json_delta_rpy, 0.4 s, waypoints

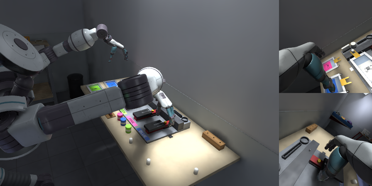R 836 -184 942, 1 -7 -100, 3 -100 7, 105, tips 22 -4 153, 34 120 154, 9 123 154. L 824 434 1122, 0 0 -100, -100 0 0, 119, tips 22 14 152, 30 -130 154, 6 -130 154. Base. Camera 189 -933 1616, 47 75 -46, 86 -51 4

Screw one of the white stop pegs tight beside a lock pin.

{"right": {"position": {"x": -95.7, "y": -4.7, "z": 8.3}, "rotation": {"roll": 1.5, "pitch": 0.5, "yaw": 15.7}, "grip": 0.61, "thumb": {"thumb_x": 0.0, "thumb_y": 17.9, "thumb_z": 0.1}, "index": {"index_x": 0.0, "index_y": -17.1, "index_z": 0.1}, "middle": {"middle_x": 0.0, "middle_y": -17.1, "middle_z": -0.1}}, "left": {"position": {"x": -1.0, "y": -0.4, "z": 1.0}, "rotation": {"roll": 0.1, "pitch": -0.1, "yaw": 0.0}}}
